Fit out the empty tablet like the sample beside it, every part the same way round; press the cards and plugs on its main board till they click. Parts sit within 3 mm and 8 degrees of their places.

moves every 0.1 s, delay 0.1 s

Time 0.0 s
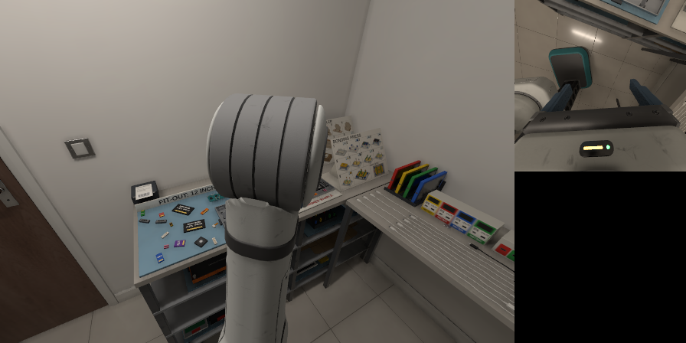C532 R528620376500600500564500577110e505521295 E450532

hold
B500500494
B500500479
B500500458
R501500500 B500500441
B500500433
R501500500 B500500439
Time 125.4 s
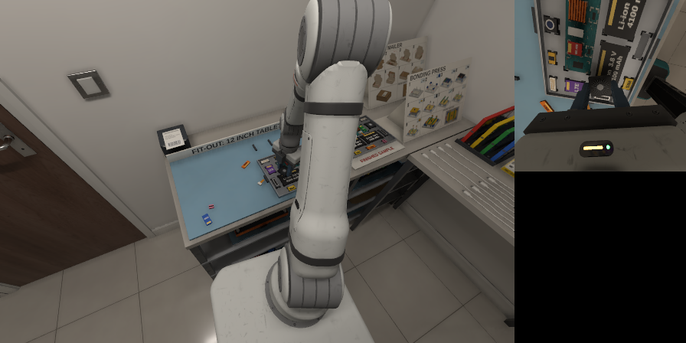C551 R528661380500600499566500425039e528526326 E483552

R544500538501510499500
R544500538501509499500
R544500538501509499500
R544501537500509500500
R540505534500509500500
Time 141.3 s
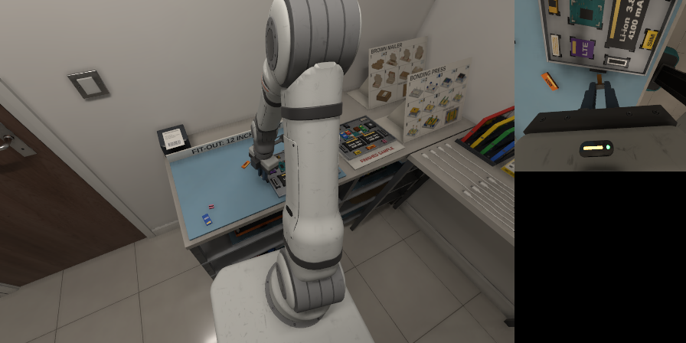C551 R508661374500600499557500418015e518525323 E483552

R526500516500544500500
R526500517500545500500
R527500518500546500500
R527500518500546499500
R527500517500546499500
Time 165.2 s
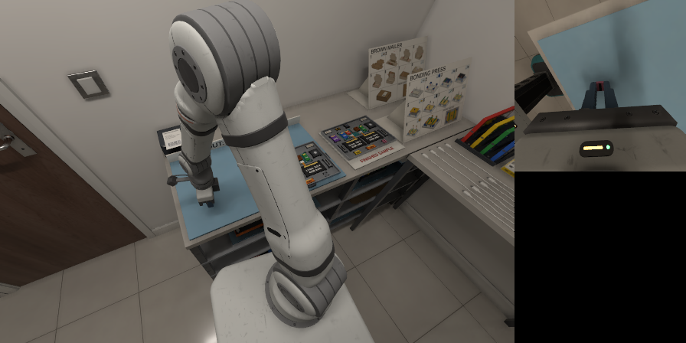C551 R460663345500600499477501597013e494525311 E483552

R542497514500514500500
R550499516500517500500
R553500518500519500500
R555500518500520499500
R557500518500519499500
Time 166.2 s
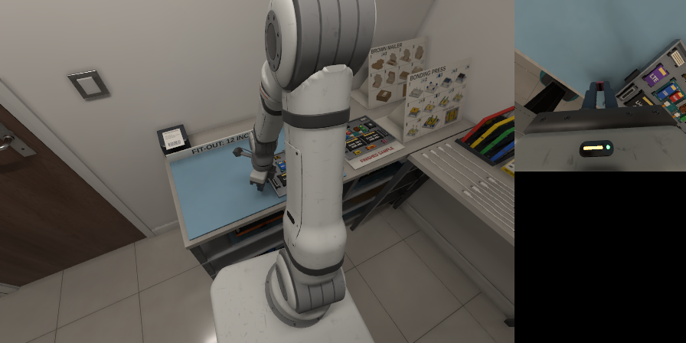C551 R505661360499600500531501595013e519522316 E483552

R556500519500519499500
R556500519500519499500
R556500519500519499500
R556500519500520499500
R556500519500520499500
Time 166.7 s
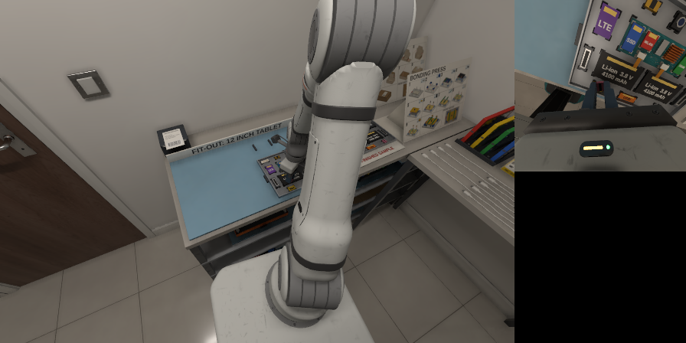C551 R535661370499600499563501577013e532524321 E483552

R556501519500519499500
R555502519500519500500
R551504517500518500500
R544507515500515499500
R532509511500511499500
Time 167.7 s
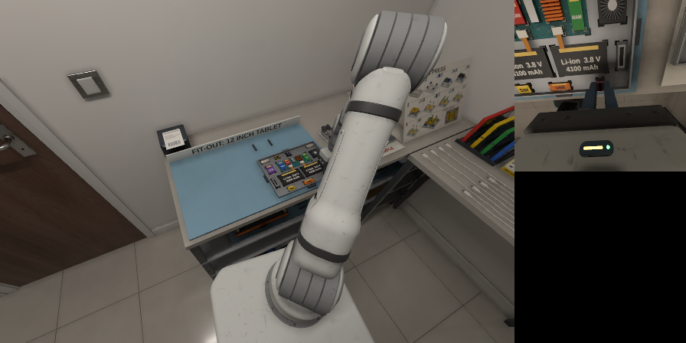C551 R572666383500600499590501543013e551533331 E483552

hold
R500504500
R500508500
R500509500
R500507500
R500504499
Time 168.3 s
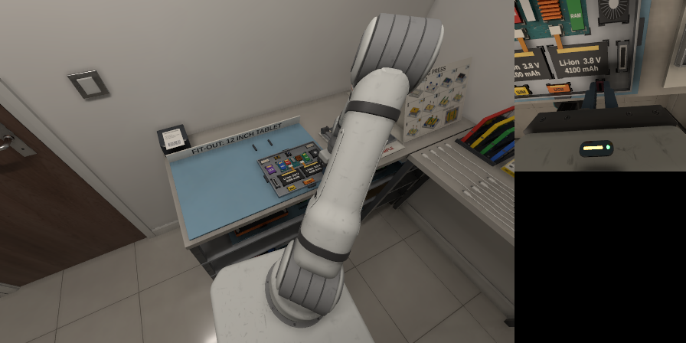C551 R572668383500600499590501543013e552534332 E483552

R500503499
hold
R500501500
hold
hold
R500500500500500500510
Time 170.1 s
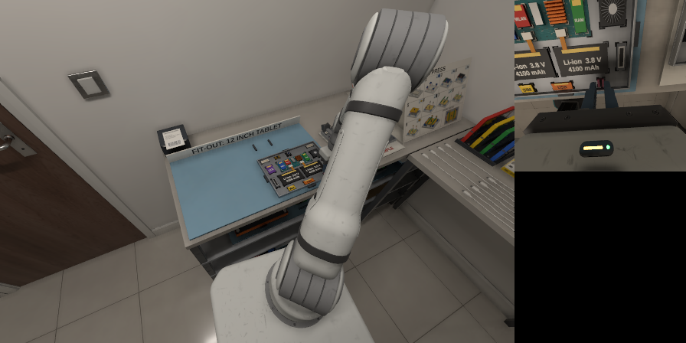C551 R571663384500600500590500543009e550532330 E483552

R480498527
R475500532
R474502535
R476504533
R479506529
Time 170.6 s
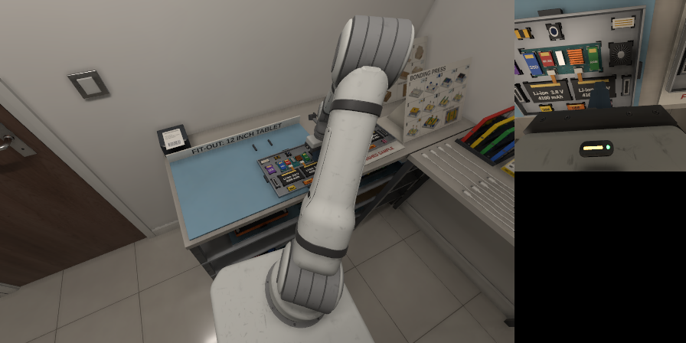C551 R560663399500600499590500543000e545535336 E483552

R485508521
R489509514
hold
R498502502
hold
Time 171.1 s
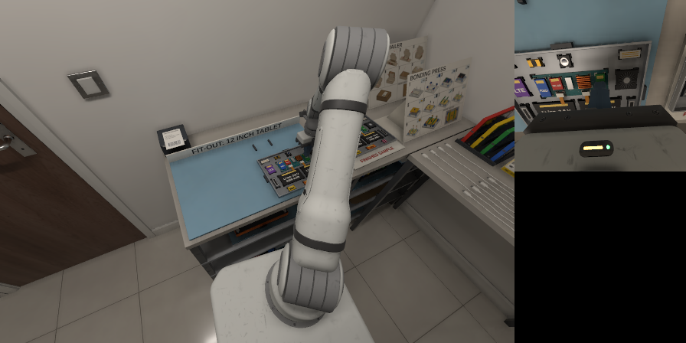C551 R554666406500600499590500543000e542540343 E483552

hold
R501504499
R501508499
R501513499
R500514500
R500510500
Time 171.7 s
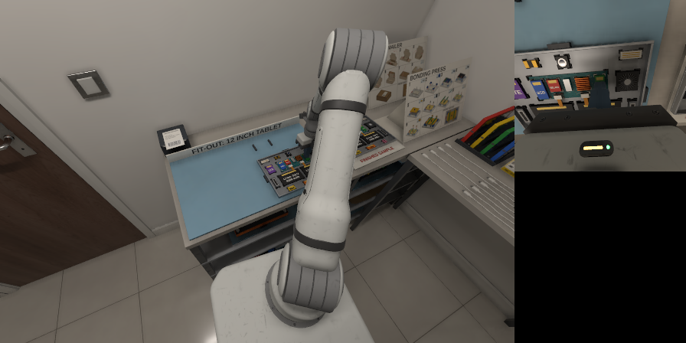C551 R554669406500600499590500543000e542542345 E483552

hold
hold
R500501499
R499494498
R495491492
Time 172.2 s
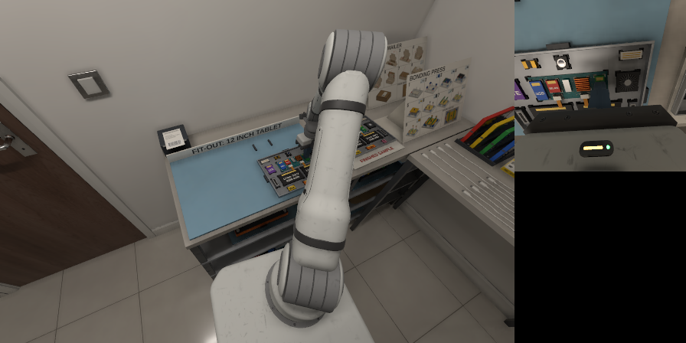C551 R554669407500600500590500543000e542542345 E483552

R490491484
R486496480
R487501481
R492503488
R497505495
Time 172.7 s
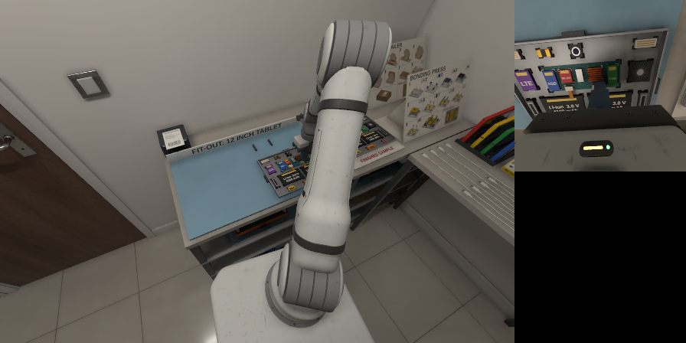C551 R550667399500600500590500543000e540537340 E483552

R500509500
R500513500
R500511500
hold
hold
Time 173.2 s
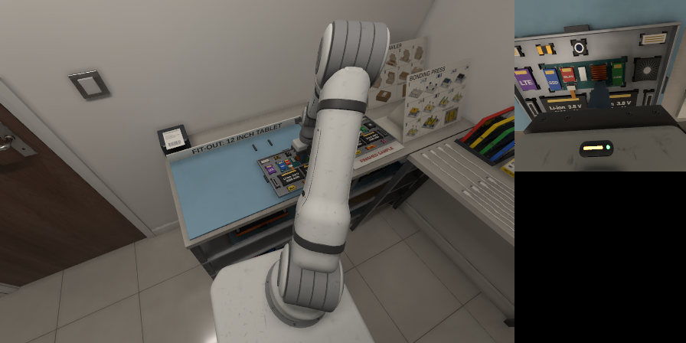C551 R549669399500600500590500543000e540538342 E483552

R500502499
R499495499
R493493496
R485492492
R476496489
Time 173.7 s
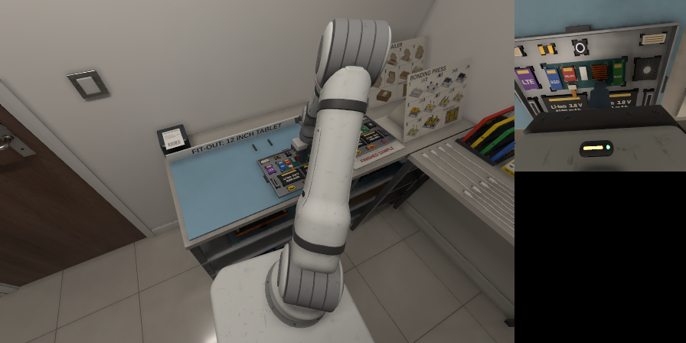C551 R548667398500600499590500543000e539536339 E483552

R472499488
R476501489
R483502492
R492504496
R497505499
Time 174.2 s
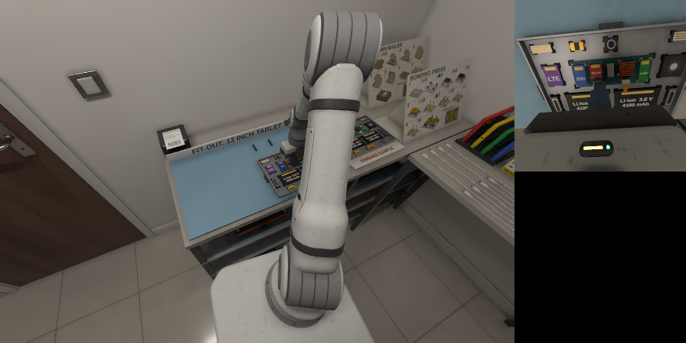C551 R538666393500600499590500543000e533534337 E483552

R500509500
R500512500
R500511500
hold
hold
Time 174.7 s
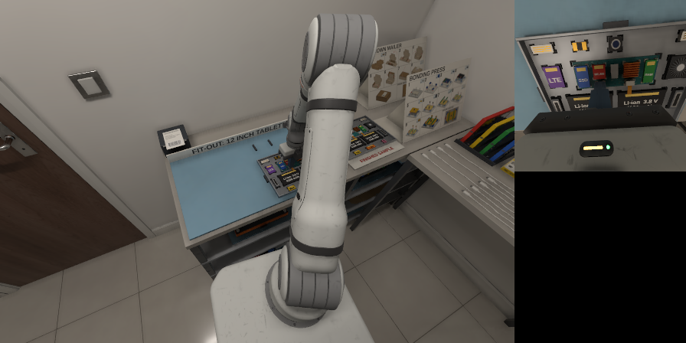C551 R536669393500600500590500543000e533535339 E483552

R500502500
R500495501
R497493506
R495493511
R493497515
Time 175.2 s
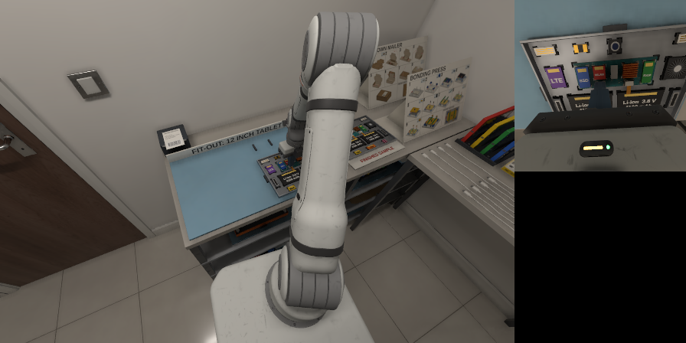C551 R536667394500600499590500543000e532534337 E483552

R494501515
R496504510
R498507503
R500511500
R500513499
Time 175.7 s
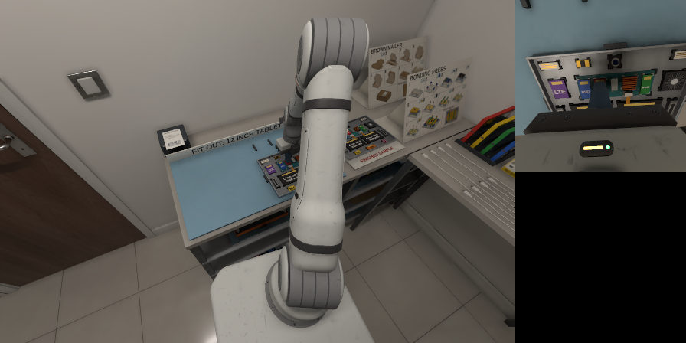C551 R533668398500600499590500543000e531536340 E483552

R500511500
hold
hold
R500501500
R499494499
R494491495
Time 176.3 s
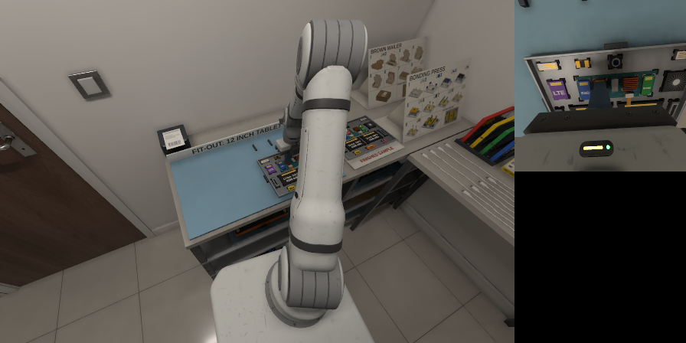C551 R533669399500600500590500543000e531537342 E483552

R488491490
R484496488
R485501489
R491505493
R496507497
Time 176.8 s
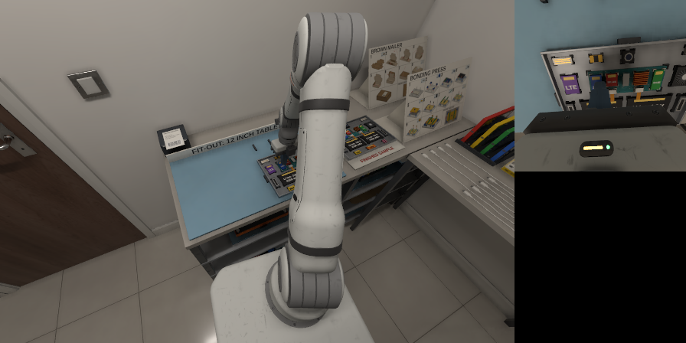C551 R528667394500600499590500543000e528534337 E483552

R500511500
R500513500
R501511500
hold
hold
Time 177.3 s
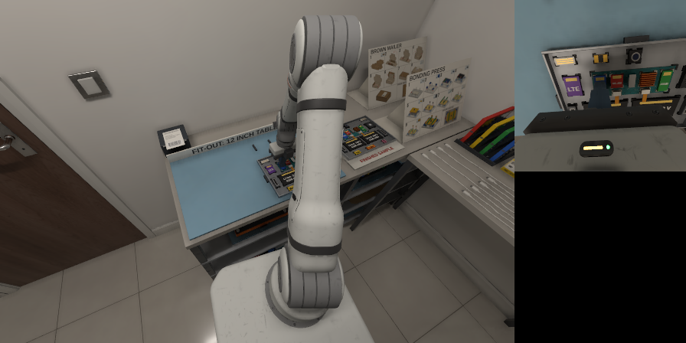C551 R527669394500600500590500543000e528535340 E483552

R501501499
R501490499500501500540
R503472500500501500540
R504454502500500500540
R508447504500499500540
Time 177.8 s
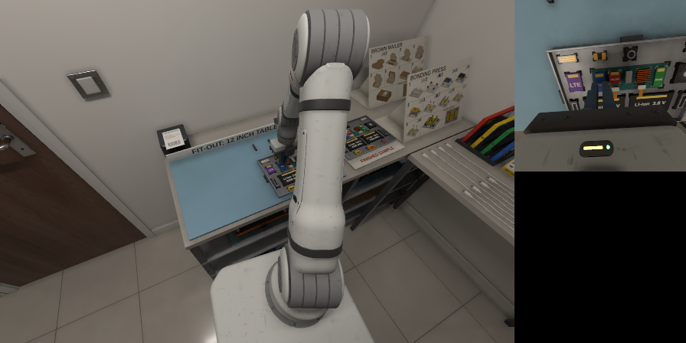C551 R528662394500600500591500542012e528533336 E483552

R511449505500500500540
R514452506500500500540
R515456507500500500540
R516461508500500500540
R516466508500500500540
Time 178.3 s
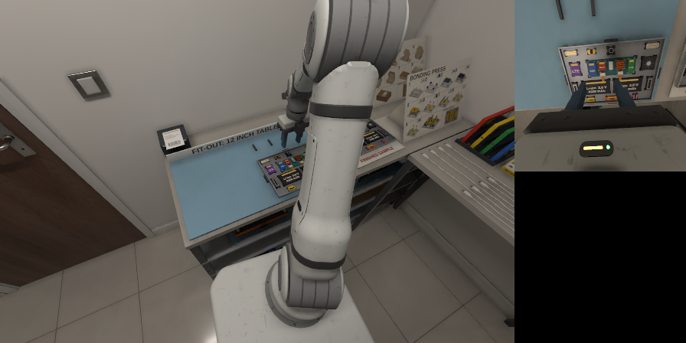C551 R534638397500600500591500542057e530524322 E483552

R515471507500500500540
R513478506500500500540
R509485505
R507490503
hold
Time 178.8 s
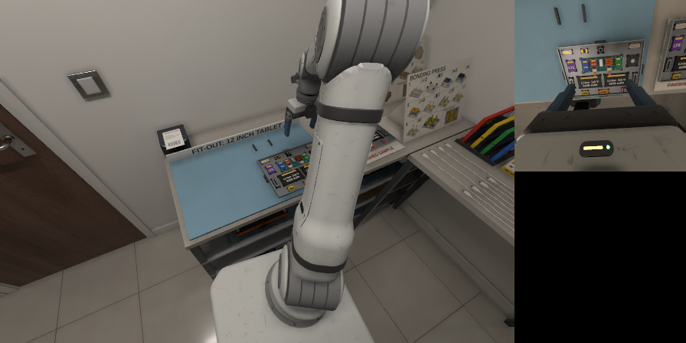C551 R540626400499600500591501542102e532523318 E483552

hold
hold
hold
hold
hold
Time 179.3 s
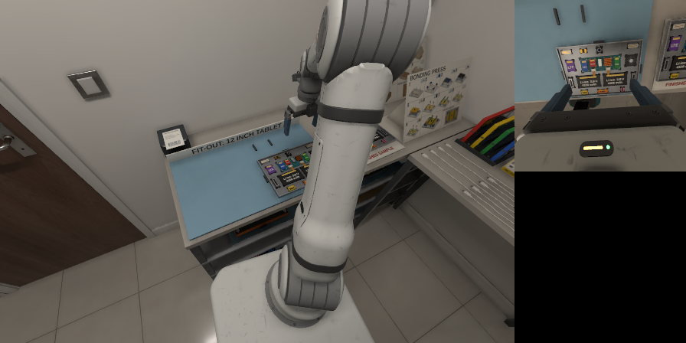C551 R541625400499600500591500542110e533522318 E483552

hold
hold
hold
hold
hold
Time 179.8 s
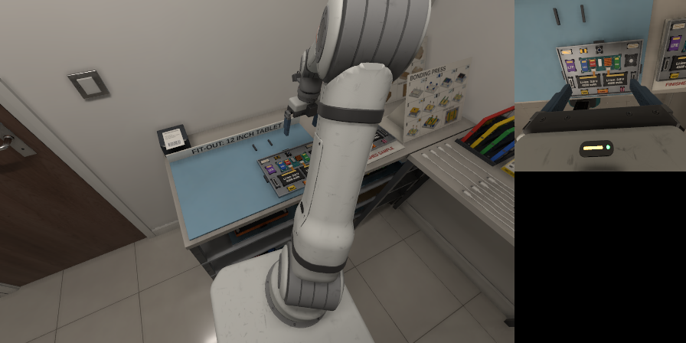C551 R541625400499600500591500542110e533522318 E483552

done
